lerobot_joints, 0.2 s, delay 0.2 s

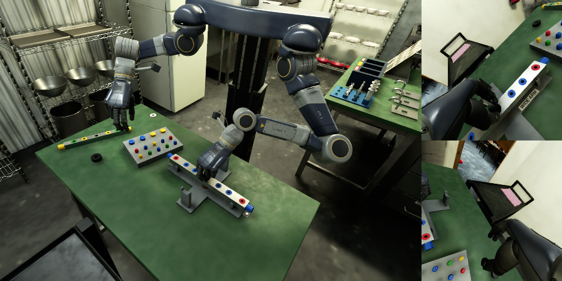R joints 72 72 -75 120 67 -77 22, 442 -227 1057, 0 0 -100, 94 35 0, 47, tips 15 16 124, 24 78 126, 7 78 125, -10 40 66, -21 39 60. L joints 54 49 -102 121 25 -72 44, 398 65 923, 0 -4 -100, -91 41 -1, 16, tips 15 -29 124, 24 -60 126, 6 -59 126, -10 -43 56, -22 -42 51. Torso joints 629. Base. Camera 881 301 1527, -69 -33 -64, -48 88 6
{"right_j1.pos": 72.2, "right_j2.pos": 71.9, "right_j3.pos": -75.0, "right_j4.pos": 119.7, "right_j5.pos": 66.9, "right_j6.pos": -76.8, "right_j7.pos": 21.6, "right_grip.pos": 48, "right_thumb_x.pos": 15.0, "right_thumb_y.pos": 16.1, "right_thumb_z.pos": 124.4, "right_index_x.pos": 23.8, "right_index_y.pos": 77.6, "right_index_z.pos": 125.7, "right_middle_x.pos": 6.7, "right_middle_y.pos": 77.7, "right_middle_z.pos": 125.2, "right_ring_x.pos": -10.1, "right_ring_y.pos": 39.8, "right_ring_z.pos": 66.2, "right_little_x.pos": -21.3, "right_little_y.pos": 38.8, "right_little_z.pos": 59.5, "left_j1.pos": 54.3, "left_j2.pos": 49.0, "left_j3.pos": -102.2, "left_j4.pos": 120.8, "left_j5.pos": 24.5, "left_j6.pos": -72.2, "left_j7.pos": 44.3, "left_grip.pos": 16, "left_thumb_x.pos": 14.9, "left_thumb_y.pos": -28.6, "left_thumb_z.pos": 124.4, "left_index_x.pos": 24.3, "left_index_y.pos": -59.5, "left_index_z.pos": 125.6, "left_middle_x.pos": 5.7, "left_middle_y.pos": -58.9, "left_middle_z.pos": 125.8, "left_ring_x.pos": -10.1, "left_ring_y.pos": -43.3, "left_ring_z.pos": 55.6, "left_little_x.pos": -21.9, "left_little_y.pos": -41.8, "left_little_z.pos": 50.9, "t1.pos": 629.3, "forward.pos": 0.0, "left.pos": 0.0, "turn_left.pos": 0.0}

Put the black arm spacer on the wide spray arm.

{"right_j1.pos": 81.0, "right_j2.pos": 68.5, "right_j3.pos": -75.5, "right_j4.pos": 114.4, "right_j5.pos": 75.4, "right_j6.pos": -74.1, "right_j7.pos": -0.3, "right_grip.pos": 50, "right_thumb_x.pos": 15.1, "right_thumb_y.pos": 15.3, "right_thumb_z.pos": 124.4, "right_index_x.pos": 23.8, "right_index_y.pos": 78.2, "right_index_z.pos": 125.7, "right_middle_x.pos": 6.7, "right_middle_y.pos": 78.2, "right_middle_z.pos": 125.2, "right_ring_x.pos": -10.2, "right_ring_y.pos": 39.9, "right_ring_z.pos": 66.4, "right_little_x.pos": -21.0, "right_little_y.pos": 38.8, "right_little_z.pos": 59.5, "left_j1.pos": 53.0, "left_j2.pos": 49.9, "left_j3.pos": -99.6, "left_j4.pos": 122.1, "left_j5.pos": 26.4, "left_j6.pos": -74.4, "left_j7.pos": 44.3, "left_grip.pos": 26, "left_thumb_x.pos": 14.9, "left_thumb_y.pos": -23.4, "left_thumb_z.pos": 124.5, "left_index_x.pos": 23.4, "left_index_y.pos": -65.2, "left_index_z.pos": 126.0, "left_middle_x.pos": 5.7, "left_middle_y.pos": -64.5, "left_middle_z.pos": 126.1, "left_ring_x.pos": -10.2, "left_ring_y.pos": -43.6, "left_ring_z.pos": 55.3, "left_little_x.pos": -21.5, "left_little_y.pos": -41.8, "left_little_z.pos": 50.9, "t1.pos": 629.4, "forward.pos": -0.1, "left.pos": 0.0, "turn_left.pos": 0.0}
